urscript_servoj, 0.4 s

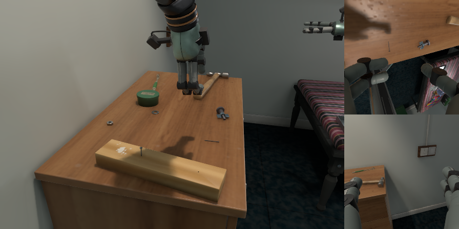R joints 2 25 91 103 -32 11, 624 -256 1172, 85 53 -7, 53 -85 1, 126, tips 0 -75 146, 12 74 147, -12 74 147. L joints -25 87 95 -67 56 -59, 419 459 1122, 17 -42 -89, 60 -67 43, 50, tips 0 40 140, 12 -27 131, -12 -27 131. Torso joints 944. Camera -17 803 1311, 76 -48 -44, -53 -85 1
servoj([0.0272, 0.4277, 1.5886, 1.7979, -0.5624, 0.1867]) # right
rq_move(0) # right
set_thumb([0.000, -0.075, 0.146]) # right
set_index([0.012, 0.074, 0.147]) # right
set_middle([-0.012, 0.074, 0.147]) # right
servoj([-0.4338, 1.5174, 1.6666, -1.1608, 0.9735, -1.0261]) # left
rq_move(154) # left
set_thumb([0.000, 0.040, 0.140]) # left
set_index([0.012, -0.027, 0.131]) # left
set_middle([-0.012, -0.027, 0.131]) # left
set_torso([0.944])

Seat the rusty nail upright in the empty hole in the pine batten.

servoj([0.0272, 0.4276, 1.5880, 1.7988, -0.5624, 0.1855]) # right
servoj([-0.5659, 1.5165, 1.6385, -0.9386, 0.7680, -1.0009]) # left
rq_move(187) # left
set_thumb([0.000, 0.026, 0.129]) # left
set_index([0.012, -0.024, 0.130]) # left
set_middle([-0.012, -0.024, 0.130]) # left
